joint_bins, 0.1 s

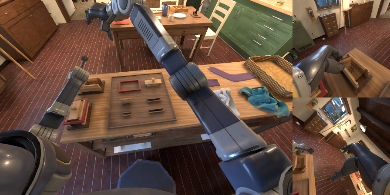R joints -25 91 -36 31 60 -50 -34, 633 281 453, 40 38 -84, 23 84 49, 96, tips 15 -12 123, 21 106 124, 4 106 125, -13 107 122, -28 104 102. L joints 60 52 -67 78 2 -75 102, 599 496 153, 49 6 -87, -9 -99 -12, 5, tips 17 -41 123, 21 -61 123, 4 -60 123, -10 -40 66, -21 -39 60. Torso joints 579. Base. Camera 108 10 671, 59 6 -80, 11 -99 0

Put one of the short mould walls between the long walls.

128 128 128 128 128 128 128 255 128 128 128 128 128 128 128 128 128 128 128 128 128 128 128 118 135 133 109 126 127 136 0 128 128 128 128 128 128 128 128 128 128 128 128 128 128 128 128 128 128 128
